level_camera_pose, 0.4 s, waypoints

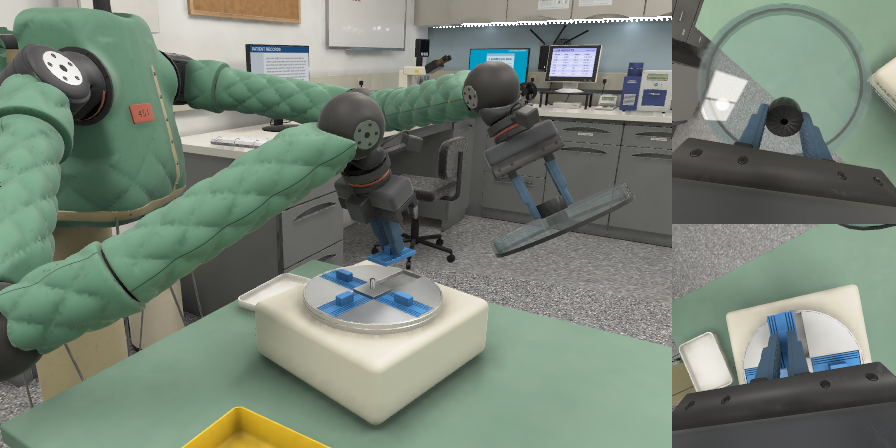R 85 273 761, 31 90 32, 71 0 -71, 11. L 337 223 798, 42 83 -37, -87 49 12, 40. Camera 441, 0 30 95, 100 0 0
R521568440531590532571500429011 L584556450542583463413549512040

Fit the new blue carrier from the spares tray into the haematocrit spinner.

R523569438532589531570500429000 L584555450542583463413549512001
